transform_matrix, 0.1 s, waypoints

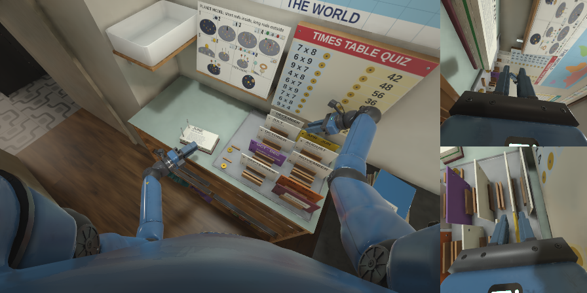R 654 -374 140, 30 57 -77, 88 -47 0, 24. L 527 162 107, 71 -70 1, -1 0 100, 20. Base. Camera 99 6 821, 52 4 -85, 8 -100 0
right matrix: 0.361 0.883 0.301 0.654 0.677 -0.470 0.567 -0.374 0.642 0.000 -0.767 0.140; gripper: 0.024
left matrix: 0.699 -0.007 0.715 0.527 0.715 0.002 -0.699 0.162 0.003 1.000 0.006 0.107; gripper: 0.020
base: 0.000 0.000 0.000

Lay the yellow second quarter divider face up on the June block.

right matrix: 0.360 0.884 0.299 0.659 0.674 -0.468 0.572 -0.368 0.645 -0.005 -0.764 0.110
left matrix: 0.700 0.000 0.714 0.527 0.714 0.005 -0.700 0.162 -0.003 1.000 0.004 0.107
